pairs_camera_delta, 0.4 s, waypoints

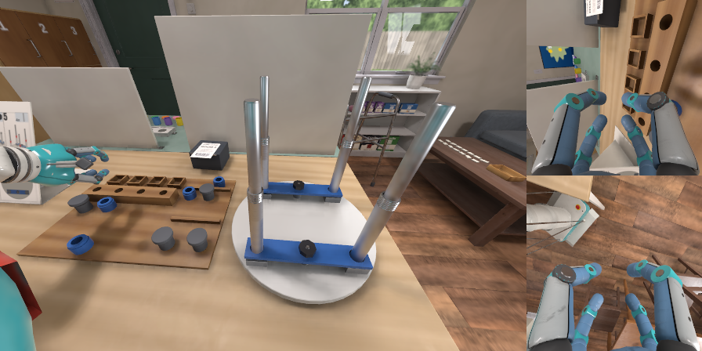R 456 55 -99, 0 81 59, 85 31 -43, 47, tips 0 -30 123, 29 0 123, 0 30 123, -30 0 123. L -411 -24 436, 5 -5 100, 73 69 0, 31, tips 0 22 123, 22 0 123, 0 -22 124, -22 0 123. Base. Head 32 36. Camera 1172, 0 -81 -59

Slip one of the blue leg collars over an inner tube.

R: position x=+0 y=+0 z=+0 grip=-1 index index_x=+0 index_y=+0 index_z=+0 middle middle_x=+0 middle_y=+0 middle_z=+0 ring ring_x=+0 ring_y=+0 ring_z=+0 | L: position x=-37 y=+31 z=-17 rotation rx=-6.5 ry=-7.3 rz=-2.7 grip=-1 thumb thumb_x=+0 thumb_y=+0 thumb_z=+0 index index_x=+1 index_y=+0 index_z=+0 middle middle_x=+0 middle_y=+0 middle_z=+0 ring ring_x=+0 ring_y=+0 ring_z=+0 | base forward=+0 left=+0 turn_left=+0.0
